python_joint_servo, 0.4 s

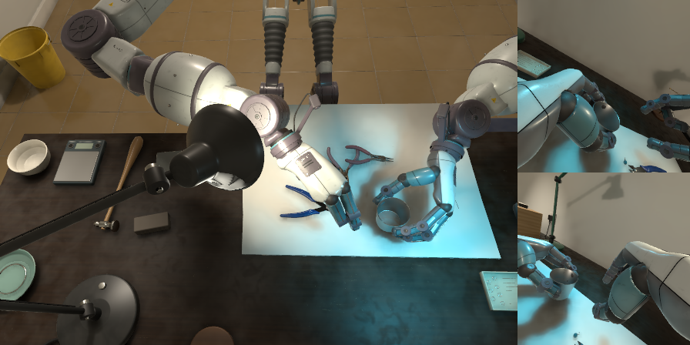R joints 110 41 -82 108 33 -37 67, 828 50 103, 28 45 -85, 82 36 46, 29, tips 21 24 153, 22 93 155, 9 54 93. L joints 104 63 -86 112 13 -24 140, 817 157 68, 33 -83 -45, -93 -37 0, 54, tips 22 -20 153, 30 -94 154, 6 -95 153. Torso joints 277. Camera 1100 -86 741, -50 -5 -87, -3 100 -5
right.servo_j([1.923, 0.713, -1.430, 1.884, 0.572, -0.638, 1.176])
right.gripper.move(0.029)
right.move_thumb(0.021, 0.024, 0.153)
right.move_index(0.022, 0.093, 0.155)
right.move_middle(0.009, 0.054, 0.093)
left.servo_j([1.818, 1.093, -1.502, 1.960, 0.234, -0.419, 2.450])
left.gripper.move(0.054)
left.move_thumb(0.022, -0.020, 0.153)
left.move_index(0.030, -0.094, 0.154)
left.move_middle(0.006, -0.095, 0.153)
torso.move(0.277)

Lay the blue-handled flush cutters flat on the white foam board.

right.servo_j([1.934, 0.693, -1.428, 1.890, 0.618, -0.876, 1.300])
left.servo_j([1.820, 1.093, -1.502, 1.962, 0.236, -0.420, 2.449])
left.gripper.move(0.039)
left.move_thumb(0.022, -0.029, 0.152)
left.move_index(0.030, -0.086, 0.153)
left.move_middle(0.006, -0.093, 0.153)
